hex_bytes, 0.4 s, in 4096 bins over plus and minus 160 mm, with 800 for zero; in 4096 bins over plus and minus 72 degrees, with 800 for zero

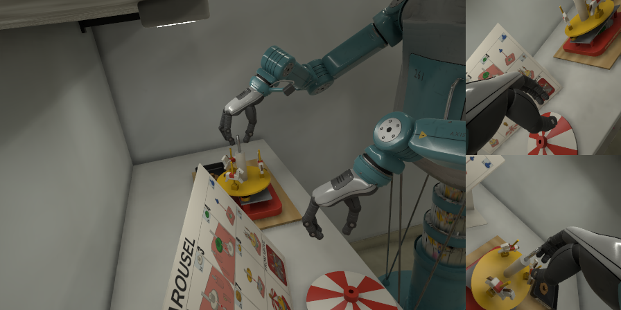R -27 335 782, -13 99 -3, -97 -14 -21, 23, tips 15 27 124, 24 66 126, 6 64 125. L 143 425 489, 0 100 0, 100 0 -7, 37, tips 15 -21 124, 24 -73 125, 7 -73 125. Base. Camera 1338, -6 44 90, 99 13 0

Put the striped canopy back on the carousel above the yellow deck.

4965C97B38597F47CC9CE7FF7C88008038547FE8008638024048A592A8018047899D4800800800800800800800800800800800800
